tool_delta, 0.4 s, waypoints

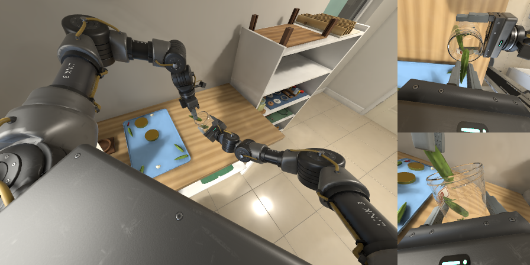R 37 574 493, -52 27 81, 67 -46 58, 82. L -21 489 465, 21 97 -10, 37 -18 -91, 16. Base. Head 26 53. Camera 720, 0 80 59, 100 0 0

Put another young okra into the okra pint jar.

R501501500499500500488 L530501535500500500494 B500500500 E500500
